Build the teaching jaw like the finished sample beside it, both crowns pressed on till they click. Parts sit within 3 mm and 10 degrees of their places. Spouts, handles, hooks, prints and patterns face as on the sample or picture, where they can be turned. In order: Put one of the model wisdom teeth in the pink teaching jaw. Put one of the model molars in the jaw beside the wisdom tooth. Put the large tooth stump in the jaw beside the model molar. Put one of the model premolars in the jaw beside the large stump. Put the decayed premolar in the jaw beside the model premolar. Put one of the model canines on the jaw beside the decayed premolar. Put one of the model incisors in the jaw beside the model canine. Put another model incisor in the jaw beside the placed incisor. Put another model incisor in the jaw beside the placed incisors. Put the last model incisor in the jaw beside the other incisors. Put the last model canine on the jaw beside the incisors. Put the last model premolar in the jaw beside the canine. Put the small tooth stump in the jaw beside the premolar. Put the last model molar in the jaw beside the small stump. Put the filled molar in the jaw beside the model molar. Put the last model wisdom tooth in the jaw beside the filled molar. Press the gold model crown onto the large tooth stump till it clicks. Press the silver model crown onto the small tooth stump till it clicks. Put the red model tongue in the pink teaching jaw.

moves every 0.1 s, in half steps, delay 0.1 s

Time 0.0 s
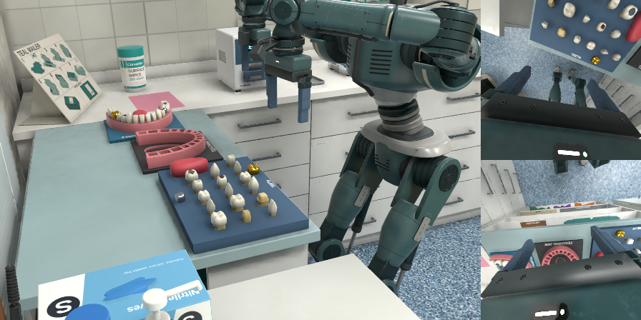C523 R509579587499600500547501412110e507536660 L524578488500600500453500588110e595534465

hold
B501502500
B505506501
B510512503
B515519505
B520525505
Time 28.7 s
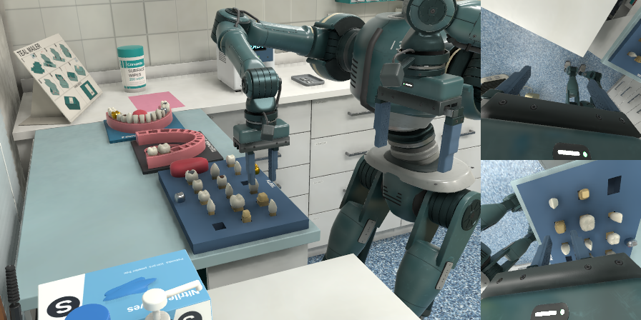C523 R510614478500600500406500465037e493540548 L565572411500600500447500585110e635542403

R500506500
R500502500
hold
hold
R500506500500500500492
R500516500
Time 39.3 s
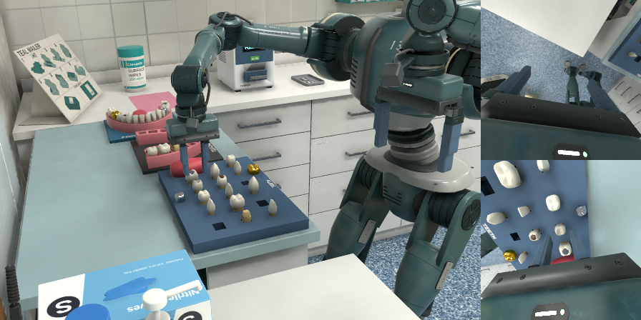C523 R472614493500600500406500465035e488544565 L565572411500600500447500585110e635542403

hold
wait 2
R500506500
R502516499
R502532499
R502540499
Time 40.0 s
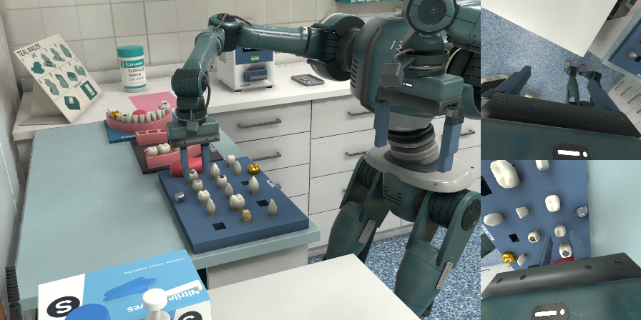C523 R472616493500600500406500466035e488545565 L565572411500600500447500585110e635542403

R500536500e500510496
R500522500
R500508500
hold
hold
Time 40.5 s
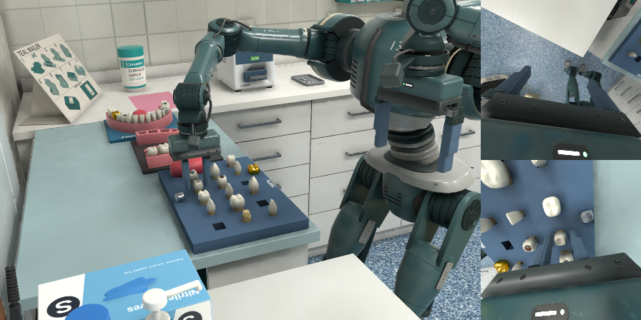C523 R473624493500600500406500466035e488548563 L565572411500600500447500585110e635542403

R500500500500500500466
hold
hold
hold
hold
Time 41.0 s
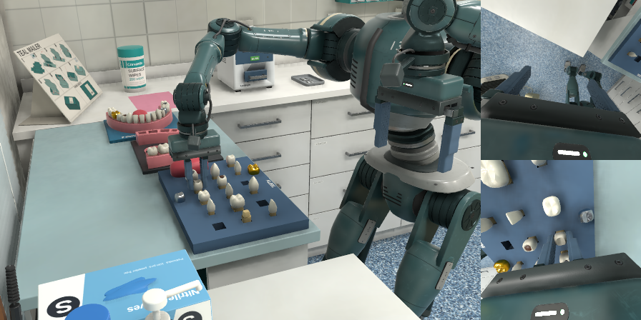C523 R472624493500600500406500466022e488548563 L565572411500600500447500585110e635542403

hold
R500496500
R500492500
R500474500
R500450500
R499428503
R498416505500502500500
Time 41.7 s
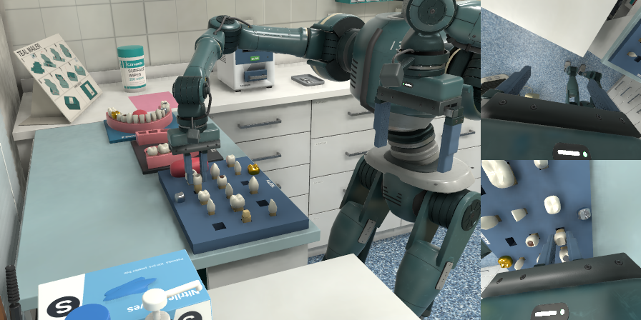C523 R472618493500600500406500466021e488546564 L565572411500600500447500585110e635542403

R496422514500508500500
R494440526500514500500
R492464543500522500500
R488484557500530500500
R485496568502536499500
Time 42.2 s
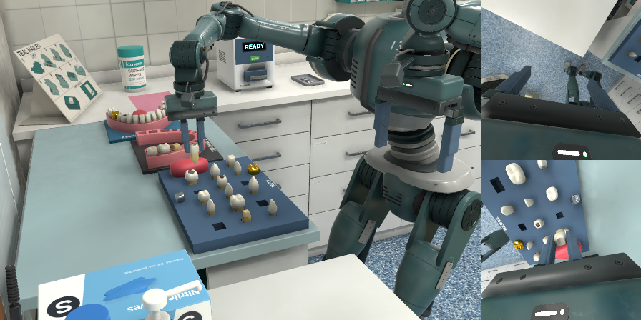C523 R471601499499600500403499475021e489538571 L565572411500600500447500585110e635542403

R482500571502538499500e505492563
R482500574500538500500
R482500574500538500500
R483500573500540500500
R483500573500540500500
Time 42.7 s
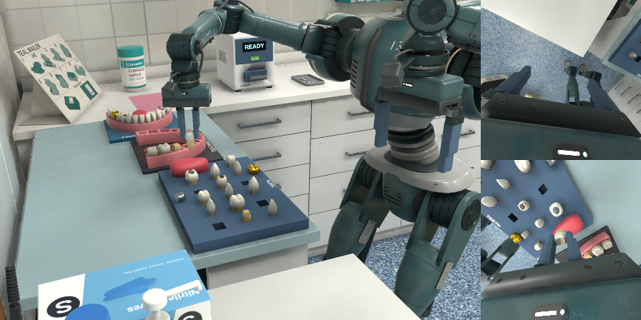C523 R467601517500600500400500508021e490537588 L565572411500600500447500585110e635542403

R483500573502538499500
R483500576502538499500
R483500576500538500500
R484500575500540500500e522506556
R484500570500538500500
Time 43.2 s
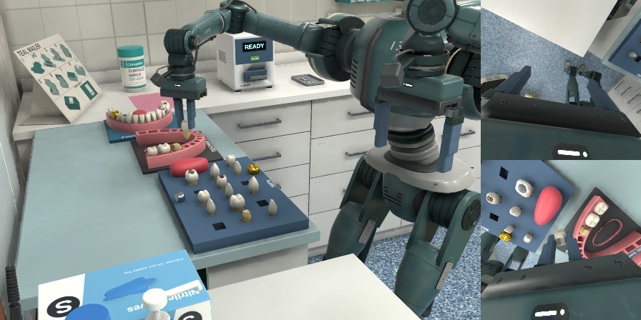C523 R463601537500600500410500543021e495540604 L565572411500600500447500585110e635542403

R485500568500536500500
R486502558502530499500
R488504545502524499500
R493506529500516500500
R495510516500508500500
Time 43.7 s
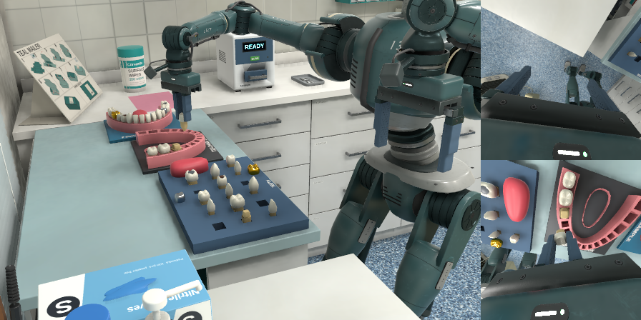C523 R459601553500600500426500567021e500542615 L565572412500600500447500585110e635542403

R498512505
R499510503
R500506500
R500504500
hold
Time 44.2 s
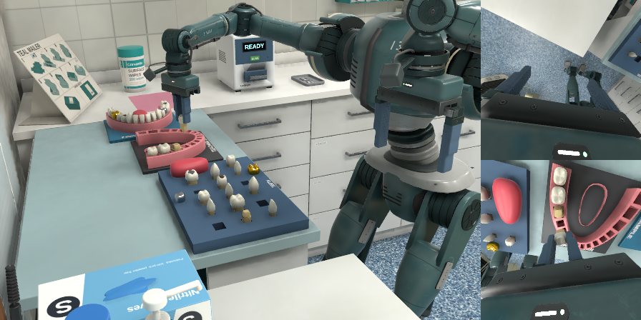C523 R458603555500600500429500570021e500544617 L565572411500600500447500585110e635542403

hold
hold
R502508499
R502518499
R500530500
R500536500
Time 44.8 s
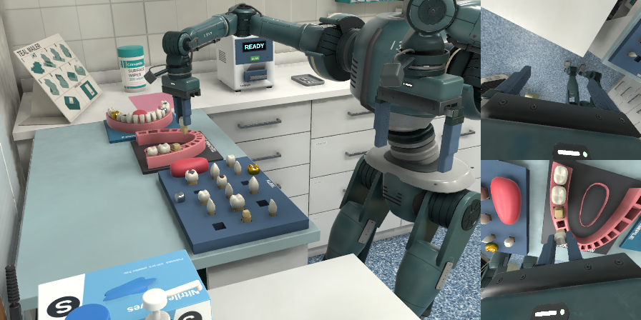C523 R459605555500600500429500570021e500544617 L565572411500600500447500585110e635542403

R500544500
R500546500
R500542500
R498536501e499500498
R498530501e498500496
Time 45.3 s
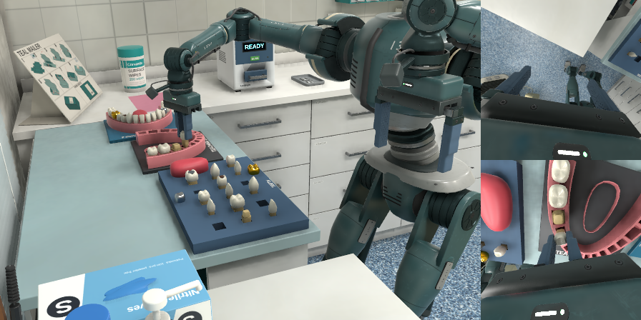C523 R459615555500600500429500570021e499547616 L565572411500600500447500585110e635542403

R501524502
R501522502
R501518502
hold
hold
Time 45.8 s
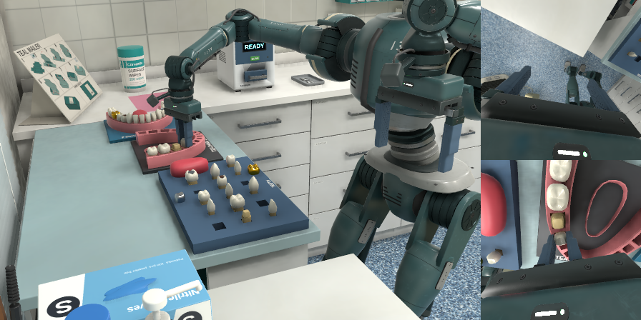C523 R459620555500600500429500570021e498548615 L565572411500600500447500585110e635542403

R501508502
R501504502
hold
hold
R500500500500500500500
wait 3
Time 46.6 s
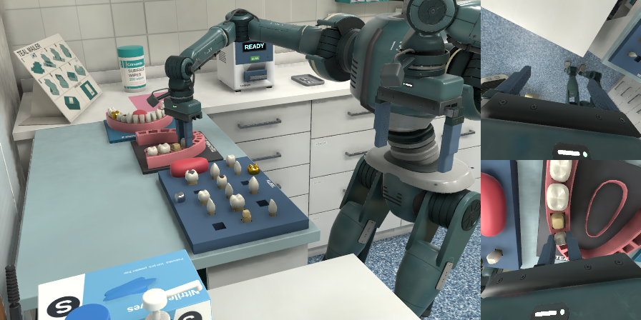C523 R459620555500600500429500570021e499548616 L565572411500600500447500585110e635542403

R500500500500500500513
hold
hold
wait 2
R500494500
R500486500
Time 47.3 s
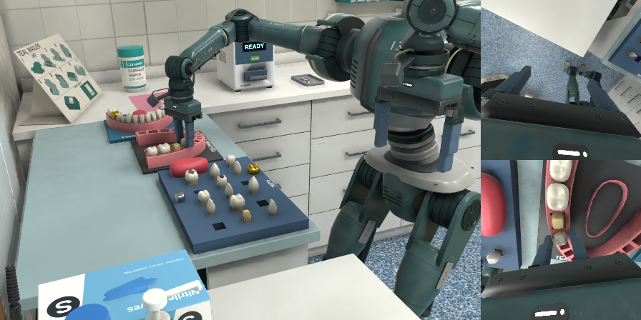C523 R459620555500600500429500570034e499548616 L565572411500600500447500585110e635542403

R500466500
R502448499
R505448493500496500500
R508462482500490500500
R516480466502482499500
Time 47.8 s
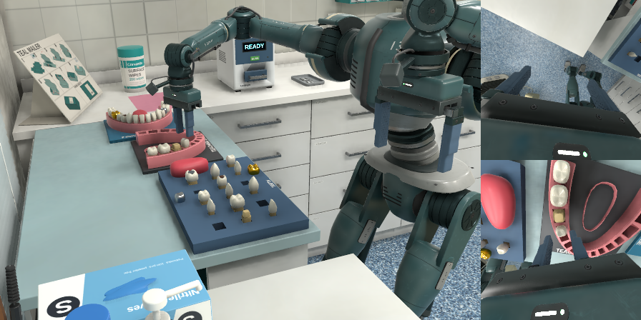C523 R459611554499600500428500569034e500546617 L565572411500600500447500585110e635542403

R524494452500474500500
R531500440500466500500
R532500434500462500500e480484456
R533500432500460500500e480484452
R536502428500458500500e481486449
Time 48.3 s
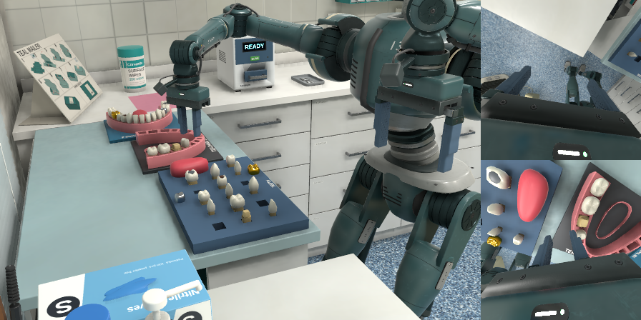C523 R464609543500600500415500552034e496543609 L565572411500600500447500585110e635542403

R536502428499460498500e482488446
R535500431500460500500
R535500431500460500500
R535500431500460500500
R534500429499460498500
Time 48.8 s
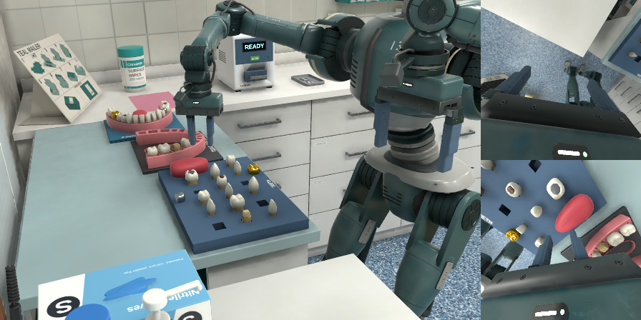C523 R474609523500600501401500514034e491539594 L565572411500600500447500585110e635542403

R535500431499460498500
R533500432498462501500
R532502434498464501500e497496440
R528508443500468500500e500496445
R522514458500474500500
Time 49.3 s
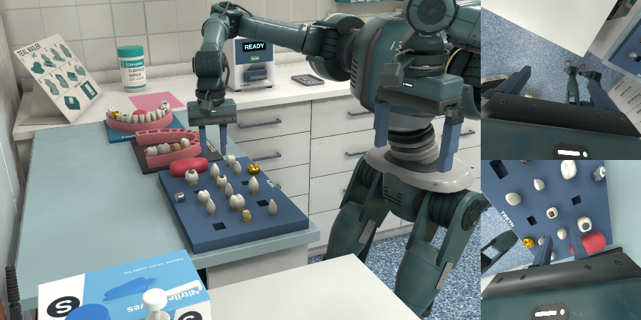C523 R483609505500600500402500479034e489539578 L565572411500600500447500585110e635542403

R513520474500484500500
R506520485498492501500
R502518495
R502514499
R500510500
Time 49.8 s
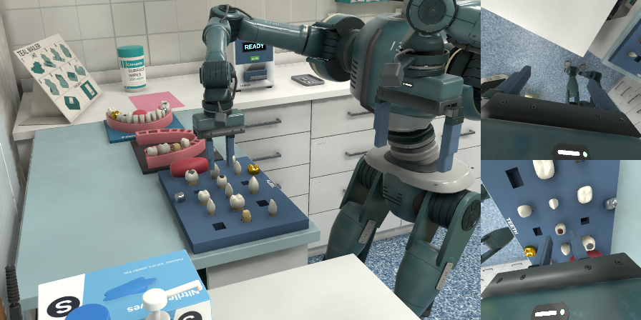C523 R486613499500600500406500466034e488541571 L565572411500600500447500585110e635542403

R500506500
hold
hold
R500508500
R500516500
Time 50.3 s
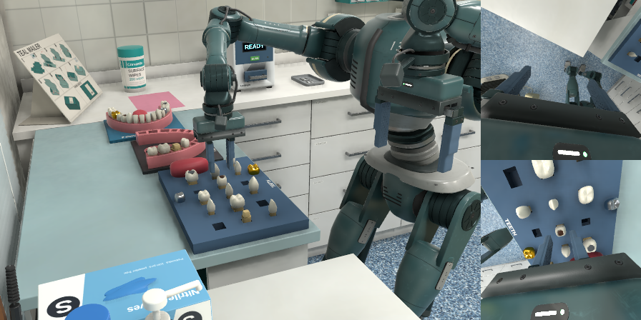C523 R487615498499600500406499466034e488541571 L565572411500600500447500585110e635542403

R498530501
R498540501500498500500
R498536501
R500524500
R500510500
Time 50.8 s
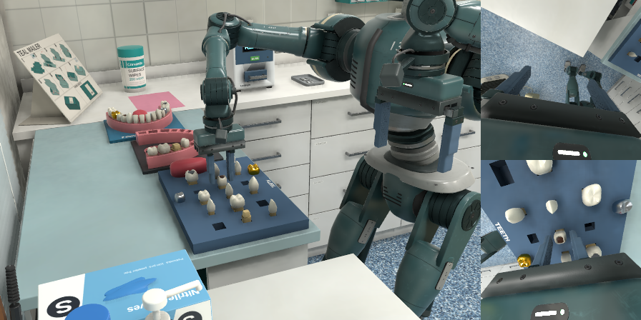C523 R486623499500600500406500465034e488545570 L565572411500600500447500585110e635542403

hold
hold
R500500500500500500466
hold
hold
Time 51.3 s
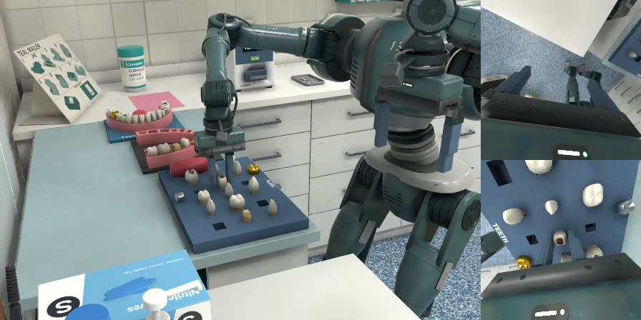C523 R486624499500600500406500465024e487546570 L565572411500600500447500585110e635542403

hold
R500498500
R500494500
R500484500
R502462499
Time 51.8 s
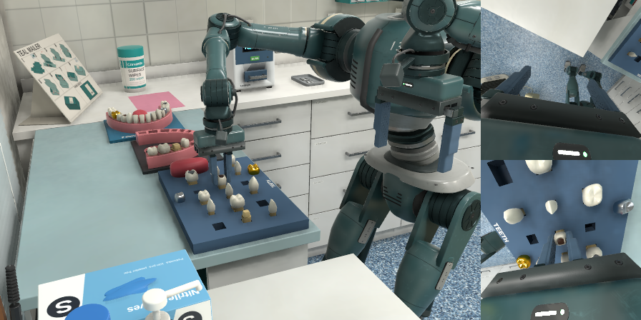C523 R486623499500600500406500465021e487545570 L565572411500600500447500585110e635542403

R500440500
R499422503500502500500
R496418509502506499500e510458518
R492430523502512499500
R485448538500518500500
